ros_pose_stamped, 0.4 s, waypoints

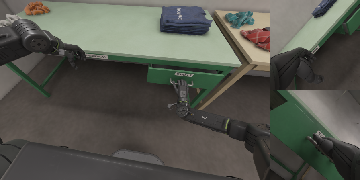R 601 -208 627, 81 0 -58, 58 1 81, 0, tips 54 80 67, 20 70 89, 4 71 94, -11 68 90, -27 79 90. L 487 336 862, 1 0 -100, -99 15 -1, 51, tips 12 -8 105, 18 -71 105, 3 -71 105, -11 -71 102, -23 -73 92. Base. Head 9 54. Camera 125 12 1205, 57 9 -81, 15 -99 0
right_pose: {position: {x: 0.6013, y: -0.2078, z: 0.6275}, orientation: {x: 0.626, y: 0.631, z: 0.323, w: 0.326}}
right_gripper: {position: 0.0000}
right_thumb: {thumb_x: 0.0539, thumb_y: 0.0803, thumb_z: 0.0667}
right_index: {index_x: 0.0198, index_y: 0.0698, index_z: 0.0888}
right_middle: {middle_x: 0.0040, middle_y: 0.0711, middle_z: 0.0936}
right_ring: {ring_x: -0.0115, ring_y: 0.0684, ring_z: 0.0896}
right_little: {little_x: -0.0275, little_y: 0.0786, little_z: 0.0903}
left_pose: {position: {x: 0.4871, y: 0.3356, z: 0.8622}, orientation: {x: -0.653, y: 0.758, z: -0.004, w: 0.002}}
left_gripper: {position: 0.0508}
left_thumb: {thumb_x: 0.0125, thumb_y: -0.0076, thumb_z: 0.1047}
left_index: {index_x: 0.0179, index_y: -0.0710, index_z: 0.1049}
left_middle: {middle_x: 0.0033, middle_y: -0.0712, middle_z: 0.1049}
left_ring: {ring_x: -0.0106, ring_y: -0.0709, ring_z: 0.1020}
left_little: {little_x: -0.0235, little_y: -0.0725, little_z: 0.0920}
base: {forward: 0.0000, left: 0.0000, turn_left: 0.000}
head: {pan: 0.150, tilt: 0.948}

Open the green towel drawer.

right_pose: {position: {x: 0.5874, y: -0.2082, z: 0.6249}, orientation: {x: 0.628, y: 0.627, z: 0.327, w: 0.326}}
right_index: {index_x: 0.0194, index_y: 0.0677, index_z: 0.0877}
right_middle: {middle_x: 0.0040, middle_y: 0.0710, middle_z: 0.0935}
right_ring: {ring_x: -0.0112, ring_y: 0.0654, ring_z: 0.0888}
right_little: {little_x: -0.0276, little_y: 0.0719, little_z: 0.0925}
left_pose: {position: {x: 0.4872, y: 0.3353, z: 0.8624}, orientation: {x: -0.653, y: 0.758, z: -0.004, w: 0.003}}
left_thumb: {thumb_x: 0.0125, thumb_y: -0.0072, thumb_z: 0.1043}
left_index: {index_x: 0.0175, index_y: -0.0715, index_z: 0.1052}
left_middle: {middle_x: 0.0036, middle_y: -0.0714, middle_z: 0.1054}
left_ring: {ring_x: -0.0108, ring_y: -0.0710, ring_z: 0.1020}
left_little: {little_x: -0.0242, little_y: -0.0725, little_z: 0.0918}
base: {forward: 0.0002, left: 0.0000, turn_left: 0.000}
